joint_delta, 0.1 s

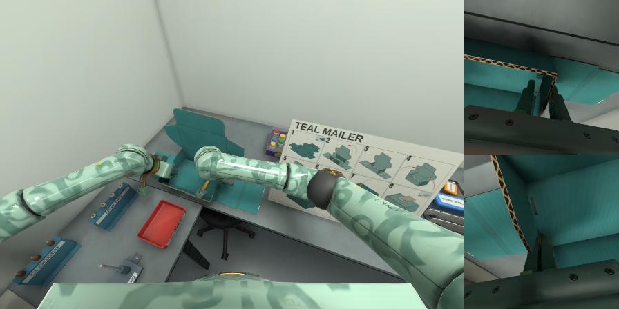R joints 58 1 -81 84 72 -119 139, 450 31 32, 34 -13 -93, 36 93 0, 2. L joints 42 53 -60 109 63 -71 51, 487 242 37, 45 -18 -87, 38 93 1, 24. Torso joints 393. Base. Head 0 50. Camera 125 0 565, 64 0 -77, 0 -100 0

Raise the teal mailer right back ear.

R498501500496499508493498 L499500500500498501499500 B500500500
